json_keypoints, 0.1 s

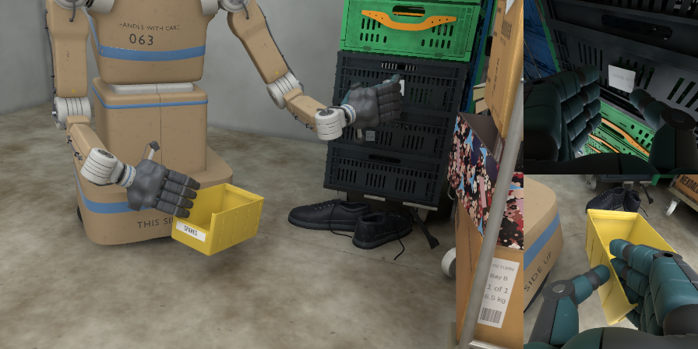R 431 3 235, -7 87 -49, 95 20 22, 0, tips 0 -14 178, 43 9 183, 14 9 183, -14 9 183, -43 9 183. L 463 646 520, -23 94 26, -97 -22 -8, 46, tips 0 44 183, 43 -28 184, 14 -28 184, -14 -28 184, -43 -28 184. Camera 1664 -364 828, -83 41 -37, 42 91 5
{"right": {"points": [438.5, -100.9, 293.6, 421.1, 1.4, 232.6, 440.2, 5.4, 237.0], "thumb": [0.0, -14.2, 178.5], "index": [42.7, 8.6, 182.7], "middle": [14.2, 8.6, 182.7], "ring": [-14.2, 8.5, 182.6], "little": [-42.7, 8.5, 182.6]}, "left": {"points": [491.0, 533.7, 488.4, 430.5, 638.7, 517.3, 495.1, 653.3, 522.9], "thumb": [0.0, 44.4, 182.8], "index": [42.7, -27.9, 183.8], "middle": [14.2, -27.9, 183.8], "ring": [-14.2, -27.9, 183.8], "little": [-42.7, -27.9, 183.8]}}

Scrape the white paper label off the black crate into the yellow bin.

{"right": {"points": [438.4, -101.4, 293.5, 421.2, 1.4, 233.3, 440.2, 5.3, 237.9], "thumb": [0.0, -3.2, 175.2], "index": [42.7, 0.9, 179.3], "middle": [14.2, -5.3, 175.7], "ring": [-14.2, -3.4, 176.6], "little": [-42.7, -2.4, 177.6]}, "left": {"points": [488.1, 537.5, 488.9, 430.8, 643.5, 518.5, 491.8, 656.5, 523.5], "thumb": [0.0, 39.4, 182.8], "index": [42.7, -27.8, 183.9], "middle": [14.2, -27.8, 183.9], "ring": [-14.2, -27.8, 183.9], "little": [-42.7, -27.8, 183.9]}}
